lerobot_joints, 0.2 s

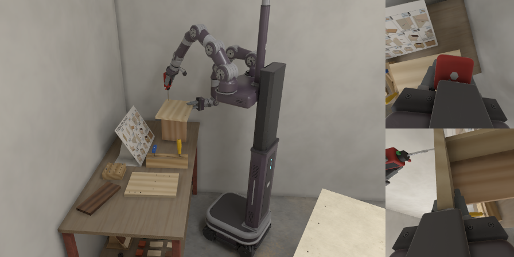R joints -1 80 47 52 -61 -90 87, 470 10 1033, 48 88 1, 5 -1 -100, 23. L joints -14 40 9 90 -20 16 36, 597 80 1211, 43 -1 -90, 5 -100 3, 46. Torso joints 976. Base. Camera -752 1712 1908, 51 -73 -45, -82 -57 0
{"right_j1.pos": -0.6, "right_j2.pos": 79.9, "right_j3.pos": 47.2, "right_j4.pos": 52.5, "right_j5.pos": -60.7, "right_j6.pos": -90.5, "right_j7.pos": 87.4, "right_grip.pos": 24, "left_j1.pos": -13.9, "left_j2.pos": 40.1, "left_j3.pos": 9.2, "left_j4.pos": 90.1, "left_j5.pos": -20.5, "left_j6.pos": 16.2, "left_j7.pos": 35.8, "left_grip.pos": 49, "t1.pos": 975.7, "forward.pos": 0.0, "left.pos": 0.0, "turn_left.pos": 0.0}

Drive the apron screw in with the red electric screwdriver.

{"right_j1.pos": -0.3, "right_j2.pos": 79.9, "right_j3.pos": 47.0, "right_j4.pos": 52.9, "right_j5.pos": -61.1, "right_j6.pos": -90.1, "right_j7.pos": 89.2, "right_grip.pos": 0, "left_j1.pos": -14.0, "left_j2.pos": 38.7, "left_j3.pos": 7.8, "left_j4.pos": 90.3, "left_j5.pos": -18.9, "left_j6.pos": 19.1, "left_j7.pos": 33.1, "left_grip.pos": 38, "t1.pos": 976.4, "forward.pos": -0.1, "left.pos": 0.0, "turn_left.pos": 0.0}
